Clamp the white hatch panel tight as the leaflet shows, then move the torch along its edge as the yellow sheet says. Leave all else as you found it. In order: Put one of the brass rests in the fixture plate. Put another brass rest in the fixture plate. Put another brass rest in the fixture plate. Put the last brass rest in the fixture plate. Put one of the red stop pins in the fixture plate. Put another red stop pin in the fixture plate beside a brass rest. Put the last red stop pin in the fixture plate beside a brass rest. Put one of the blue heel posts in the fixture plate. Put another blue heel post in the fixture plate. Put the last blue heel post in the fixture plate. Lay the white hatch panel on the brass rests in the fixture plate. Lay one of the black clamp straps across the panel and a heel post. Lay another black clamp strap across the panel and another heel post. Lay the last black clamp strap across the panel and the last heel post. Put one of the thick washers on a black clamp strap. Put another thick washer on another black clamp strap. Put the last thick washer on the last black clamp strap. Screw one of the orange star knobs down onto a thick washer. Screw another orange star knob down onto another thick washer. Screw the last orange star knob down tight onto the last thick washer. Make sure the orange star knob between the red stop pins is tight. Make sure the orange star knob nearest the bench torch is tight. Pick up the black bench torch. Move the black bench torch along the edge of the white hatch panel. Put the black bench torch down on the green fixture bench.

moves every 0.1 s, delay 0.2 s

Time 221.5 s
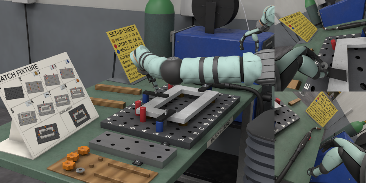C518 R637607748500600500426500567064t513501604i518578605m503577605e717537700 L521633681540591508520500402013t512478604i512444605m506462553e533589586

hold
L500498497
hold
hold
hold
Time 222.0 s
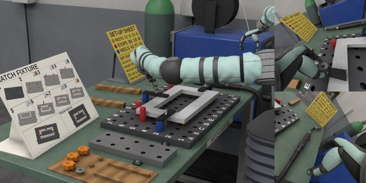C518 R637607748500600500426500567064t513501604i518578605m503577605e717537700 L521633681540591508520500402013t512478604i512444605m506462553e532589586

L501499499
L501500499
L501502498
L500503498
L500503498
L501503499
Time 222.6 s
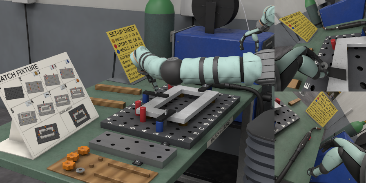C518 R637607748500600500426500567064t513501604i518578605m503577605e717537700 L521633681540591508520500402013t512478604i512444605m506462553e532590585

L501505499
L500506498
L501504498
hold
hold
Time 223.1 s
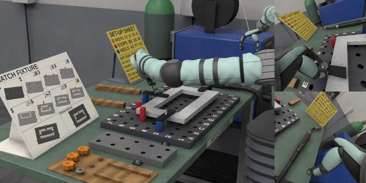C518 R637607748500600500426500567064t513501604i518578605m503577605e717537700 L521637681540591508520500402013t512478604i512444605m506462553e533592586

hold
Lt500495499i501506499
Lt501500500i500501500
Lt500501500i500499500
Lt500501500i500498500
Lt500502500i500498500
Lt500503500i500497500
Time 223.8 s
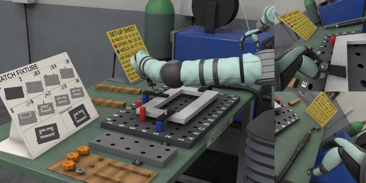C518 R637607748500600500426500567064t513501604i518578605m503577605e717537700 L521637681540591508520500402015t513480604i512443606m506462553e533592586

Lt500507500i500493500m500501504
Lt500505500m500502506
Lm500502506
Lm500500506
Lm500500504
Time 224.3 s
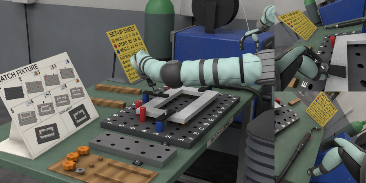C518 R637607748500600500426500567064t513501604i518578605m503577605e717537700 L521637681540591508520500402024t512486604i512435606m506463557e533592586

hold
hold
Lm500500501
L500495499
L500488499
L499482496
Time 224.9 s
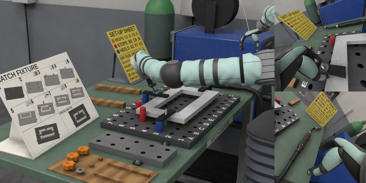C518 R637607748500600500426500567064t513501604i518578605m503577605e717537700 L521637681540591508520500402025t512486604i512434606m506464562e533592586

L498478491
L493478481
L487483469
L485490464500498500500e492492470
L487494467498494501500
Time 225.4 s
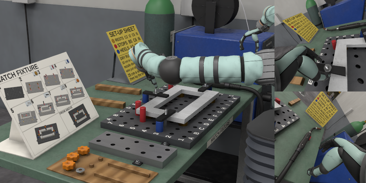C518 R637607748500600500426500567064t513501604i518578605m503577605e717537700 L520629677540592508520500402025t512486604i512434606m506464562e531587581

L488496471497489502500
L489497473496485502500
L488498469496484502500
L486498462496484503500
L483498456496485503500
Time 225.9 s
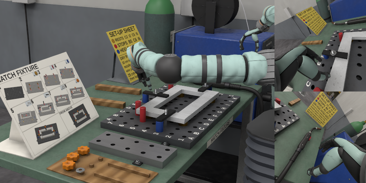C518 R637607748500600500426500567064t513501604i518578605m503577605e717537700 L511626659535593511538497408025t512486604i512434606m506464562e528581564

L480498451496485502500
L479498449495485502500
L479498449495485502500
L479499449496485502500
L479499450496485503500
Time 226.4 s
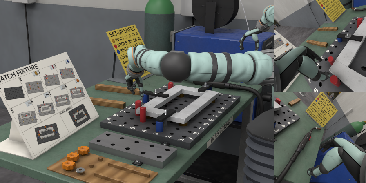C518 R637607747500600500426500567064t513501604i518578605m503577605e717538700 L501625633526596513564493424025t512486604i512434606m506464562e530574543

L479499450495485503500
L479499449495485502500
L479498449496485503500
L479498450496485503500
L479498450496485503500
